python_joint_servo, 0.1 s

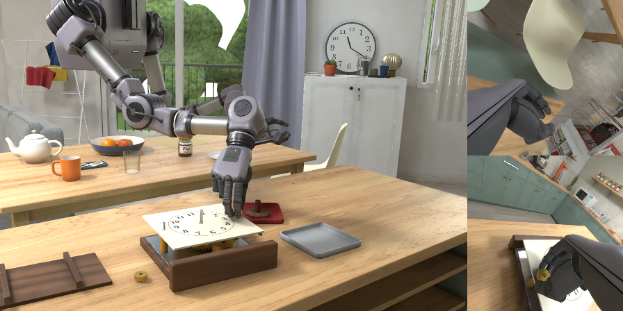R joints 41 6 51 -32 -90 85, 607 -436 946, 0 1 -100, 0 -100 -1, 21, tips 15 28 124, 22 63 126, 5 64 127, -12 42 56, -28 39 51. L joints 4 4 111 154 69 34, 558 308 999, 84 55 4, -3 -2 100, 17, tips 15 -31 124, 22 -62 125, 5 -63 125, -12 -63 121, -32 -64 109. Torso joints 536. Base. Camera 891 -1374 1301, -29 93 -23, 95 31 2
right.servo_j([0.715, 0.107, 0.897, -0.558, -1.565, 1.492])
right.gripper.move(0.021)
right.move_thumb(0.015, 0.028, 0.124)
right.move_index(0.022, 0.063, 0.126)
right.move_middle(0.005, 0.064, 0.127)
right.move_ring(-0.012, 0.042, 0.056)
right.move_little(-0.028, 0.039, 0.051)
left.servo_j([0.076, 0.071, 1.941, 2.694, 1.200, 0.587])
left.gripper.move(0.017)
left.move_thumb(0.015, -0.031, 0.124)
left.move_index(0.022, -0.062, 0.125)
left.move_middle(0.005, -0.063, 0.125)
left.move_ring(-0.012, -0.063, 0.121)
left.move_little(-0.032, -0.064, 0.109)
torso.move(0.536)
base.move(0.000, 0.000, 0.000)

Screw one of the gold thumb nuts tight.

right.servo_j([0.560, 0.152, 1.177, -0.421, -1.410, 1.047])
right.gripper.move(0.023)
right.move_thumb(0.015, 0.026, 0.124)
right.move_index(0.022, 0.064, 0.126)
right.move_middle(0.005, 0.065, 0.127)
right.move_little(-0.028, 0.039, 0.052)
left.servo_j([0.077, 0.071, 1.940, 2.694, 1.200, 0.587])
left.gripper.move(0.016)
left.move_index(0.021, -0.062, 0.125)
left.move_middle(0.005, -0.064, 0.125)
left.move_little(-0.032, -0.063, 0.109)
